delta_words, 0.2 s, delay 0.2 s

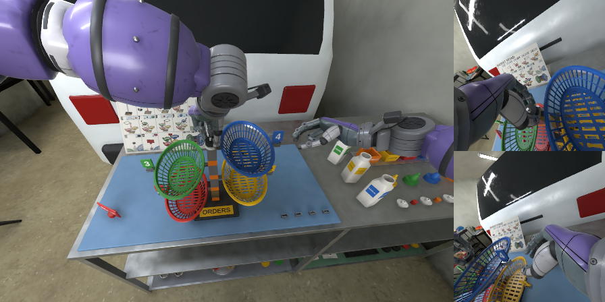R 213 320 380, -86 50 -9, -10 0 99, 24, tips 15 27 125, 24 66 125, 6 66 125, -10 40 66. L -43 294 356, 0 100 0, 50 0 -87, 24, tips 17 -24 124, 24 -61 125, 6 -64 125, -10 -41 59. Base. Head -6 44. Camera 1387, 0 69 72, 100 0 0

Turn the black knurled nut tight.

R right 0 tipaway 0 close 1t500500500m500499500r500500500 L left 2 cw 46 close 15t498481495i499508497m500507497r500499498 B500500500 E499500
